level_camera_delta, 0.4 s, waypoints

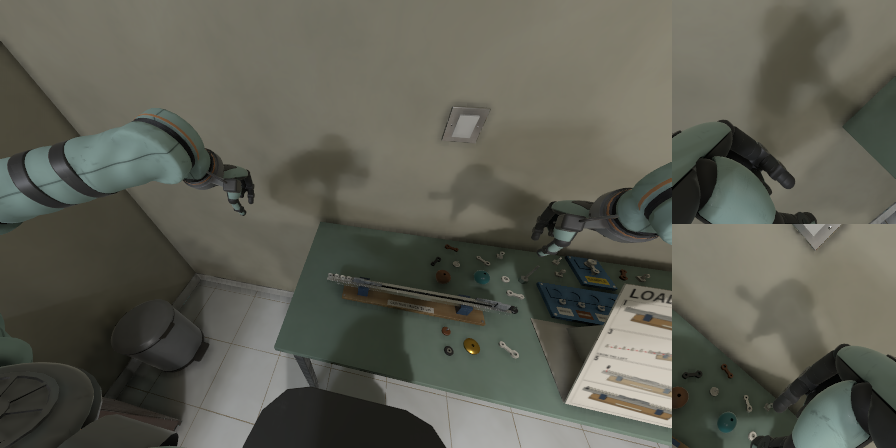R 354 308 252, 1 100 0, 31 0 95, 14, tips 13 21 104, 13 58 106, 6 37 62. L -194 309 363, 0 100 0, -16 0 -99, 13, tips 12 -21 104, 13 -58 105, 5 -37 62. Base. Head 11 41. Camera 645, -1 71 70, 100 1 0

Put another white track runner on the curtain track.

R501500500500500500501t500500500i500500500m500500499 L501500500500500500500t500500500i500500500m500500500 B500401501 E500500
